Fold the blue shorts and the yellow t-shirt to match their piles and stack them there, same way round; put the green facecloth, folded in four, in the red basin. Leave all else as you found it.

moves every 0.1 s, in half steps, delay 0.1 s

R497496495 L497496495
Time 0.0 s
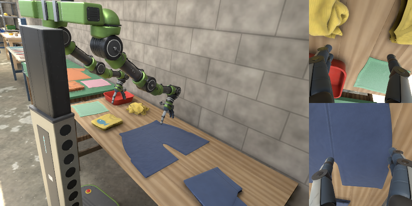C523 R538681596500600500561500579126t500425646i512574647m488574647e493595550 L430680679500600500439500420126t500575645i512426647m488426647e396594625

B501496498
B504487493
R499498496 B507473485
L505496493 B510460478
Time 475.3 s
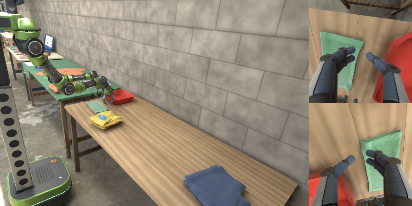C523 R404694686497600493414493450026t500478645i512521647m488521647e339634612 L373694729492600499574507567025t500522646i512479646m488479647e286636681

R498476498e504476503 L498476500e504476503
R498458498e504458503 L500458500e502460502
R498440498e504446503 L498440498e502448502
R498430498e504440503 L498428498e504442503
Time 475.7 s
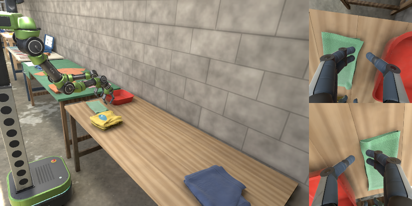C523 R404691686496600493414493450026t500478645i512521647m488521647e339632612 L373691729492600499574507567025t500522646i512479646m488479647e286634681

R498430498e504438503 L498430498e502440502
R498436498e503438505 L498436498e504440503
R500438500e503438505 L498440500e504440503
R500442500e503438505 L500442500e504440503
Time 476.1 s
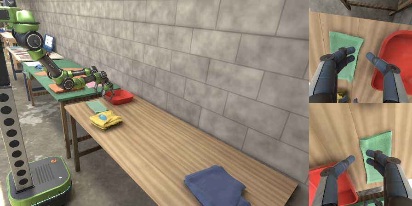C523 R404681686496600493414493450026t500478645i512521647m488521647e339623612 L373681729492600499574507567025t500522646i512479646m488479647e286625681

R498444500e503438505 L500442500e504440503
R498444498e504438503 L498442498e502440502
R498444498e504438503 L498444498e502440502
R498452498e504438503 L498452498e502440502
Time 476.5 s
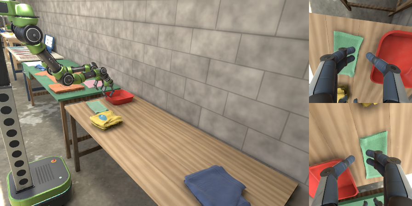C523 R404672687496600493414493450026t500478645i512521647m488521647e339614612 L373672729492600499574507567025t500522646i512479646m488479647e286616681

R498468498e504454503 Le502454502
hold
hold
hold
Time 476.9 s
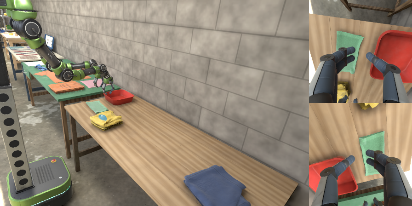C523 R404667686497600493414493450026t500478645i512521647m488521647e339607612 L373667729492600499574507567025t500522646i512479646m488479647e286609681

hold
R495496491500502500500t500499500i500502500m500501500 L491496495500496498500t500501500i500499500m500499500
R491496482500504500500t500497500i500503500m500503500 L483498489502492498500
R485494467502506498500 L473502482502484498500
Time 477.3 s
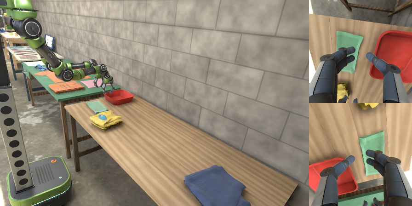C523 R404666686496600493414493450026t500478646i512521647m488521647e339607612 L373666729492600499574507567026t500522646i512479646m488479647e286609681

R479494454503510496500t500496500i500503500m500504500 L464506474502478498500t500501500i500499500m500499500
R473494439503512496500 L451508466505470497500
R469492428505516495500t500497500i500503500m500503500 L442512459505464497500i500499500m500499500
R464492418505518495500 L432512453505458497500
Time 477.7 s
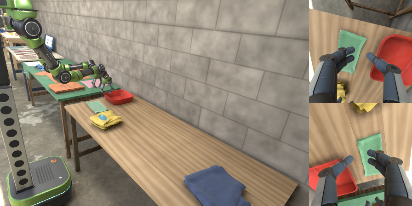C523 R402666681497600494411495454034t500474646i512525647m488525647e335610606 L368667726493600500566505575028t500523646i512478646m488478647e281611677

R459492411505520495500t500497500i500504500m500503500 L427514450505454497500t500501500i500499500m500499500
R458492408505520495500 L423514450505450495500
R458492408505522495500t500497500i500503500m500503500 L423516448505450495500i500499500m500499500
R458492406505522495500i500502500 L423516448505450495500
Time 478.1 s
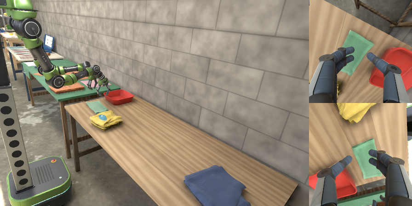C523 R397665668500600497407499463040t500471646i512528647m488528647e327616595 L358670719495600501548502588030t500524646i512477647m488477647e271616671

R458492406505522495500t500497500i500503500m500503500 L423516448505450497500t500501500i500499500m500499500
R458492404505520495500 L421516447505450497500
R458492406505520495500t500497500i500503500m500503500 L423516448505450495500t500501500i500499500m500499500
R458492406505520495500 L421516449505450495500
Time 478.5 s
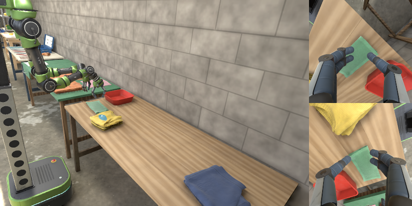C523 R390664654503600500404503474046t500468646i512531647m488531647e318620583 L346672711498600502523498597031t500525646i512476647m488476647e261619666

R458492406505522495500t500497500i500503500m500504500 L423516448503450494500t500501500i500499500m500499500
R458492406505522495500m500503500 L421516449503450494500
R458492406505522495500t500497500i500504500m500504500 L423516450503450494500t500501500i500499500m500499500
R458492406507522497500 L423516450501450494500
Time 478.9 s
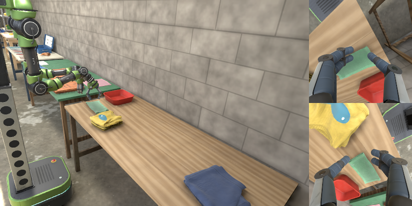C523 R385663641505600503402506483051t500465646i512533647m488533647e308621571 L336674704500600504499496600033t500526646i512476647m488476647e251621663

R458492406507520497500t500497500i500504500m500503500 L423516450501452494500t500501500i500499500m500499500
R459494411507520497500 L425514450501452494500i500499500
R461494415507518497500t500496500i500503500m500503500 L427514450501454494500i500499500m500499500
R465494424505518497500t500497500 L436512458501460496500i500499500
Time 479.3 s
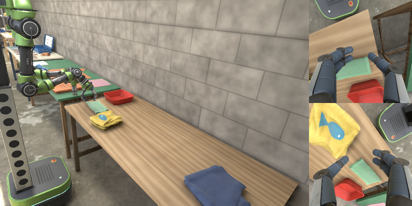C523 R378662626508600506400508496058t500462646i512537647m488537647e297619560 L323677695503600505470496595035t500527646i512475647m488475647e242621660

R470494435505516497500t500496500i500503500m500504500 L445512463501466496500t500501500i500499500m500499500
R475494450503512496500t500498500 L456508473501474496500
R482496463502508498500m500502500 L467506479500480498500
R490498476
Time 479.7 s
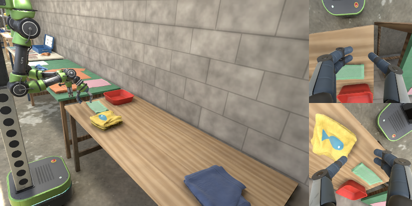C523 R374661615510599508401510505064t500458646i512540647m488540647e288616552 L314679689504600507452496588037t500527646i512474647m488474647e235620660

R494498487
hold
hold
hold
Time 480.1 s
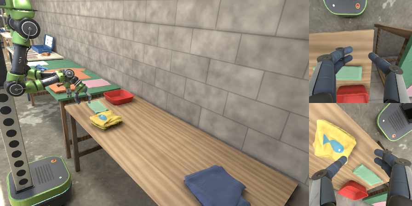C523 R372661612511599508401510507065t500458646i512540647m488541647e286615550 L312680688504600507447496585037t500528646i512473647m488474647e233620660

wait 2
B500497500
B501489501
L498500498 B503477503
B504465504
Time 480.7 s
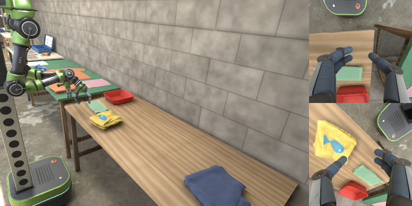C523 R373660611511599508401510507065t500458646i512540647m488541647e287615549 L313680687504600507447497585037t500528646i512473647m488474647e234620658

B505454505
B506446506
B507440507
B507437507
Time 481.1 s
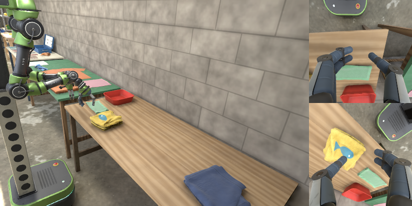C523 R385661600511599508401510505065t500458646i512540647m488541647e300615537 L324680674504600507446496584037t500528646i512473647m488474647e246620645

B507437507
B507440507
B506445506
B505452506
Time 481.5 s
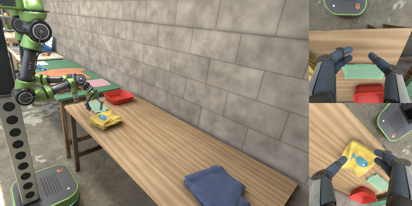C523 R404661582510599509401510503065t500458646i512540647m488541647e319615518 L341680656504600507445496583037t500528646i512473647m488474647e263620626

B504461505
B503472503
B502484501
B503494501
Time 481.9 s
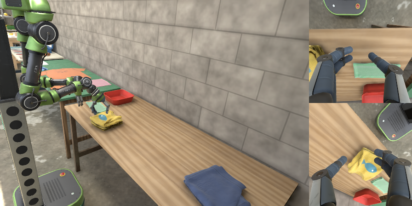C523 R415661572510599509400510502065t500458646i512540647m488541647e332615506 L351680645503600507443496582037t500528646i512473647m488474647e274620613

B511498501
B523497501
B536494501
B546492502
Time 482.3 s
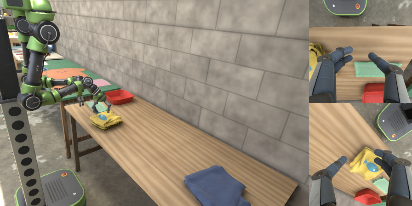C523 R418660573511599509401511501065t500458646i512540647m488541647e337615508 L354679646504600507443497582037t500528646i512473647m488474647e278620614

B554490502
B557490502
B557490502
R494498499 B554491502
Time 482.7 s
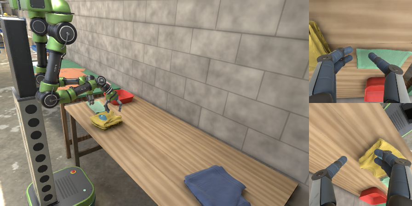C523 R439661585510599509401510501065t500458646i512540647m488541647e356615519 L374680657504600507443496582037t500528646i512473647m488474647e297620624

B548492502
B538494502
B527496501
B514498500
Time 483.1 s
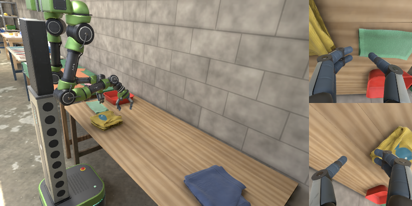C523 R457661596510599509400510500065t500458646i512540647m488541647e374615529 L392680668503600507442496582037t500528646i512473647m488474647e314620635

hold
hold
hold
hold
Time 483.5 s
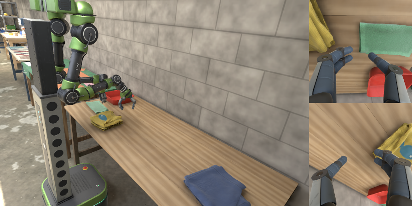C523 R460661598510599509400510500065t500458646i512540647m488541647e377615530 L395680669503600507442496582037t500528646i512473647m488474647e317620636

hold
hold
hold
hold
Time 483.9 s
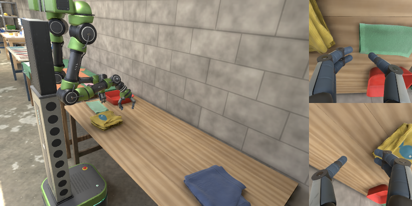C523 R459661598510599509401510500065t500458646i512540647m488541647e377615531 L394680669504600507442496582037t500528646i512473647m488474647e317620636

hold
hold
hold
hold
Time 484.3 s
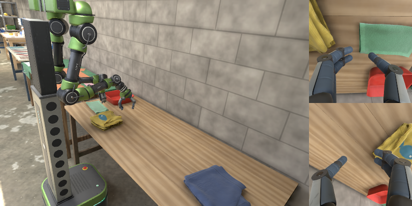C523 R459661598510599509401510500065t500458646i512540647m488541647e377615531 L394680669504600507442496582037t500528646i512473647m488474647e317620637

L500502500
L498508500
L498520500500500502500
L496536501501498504500
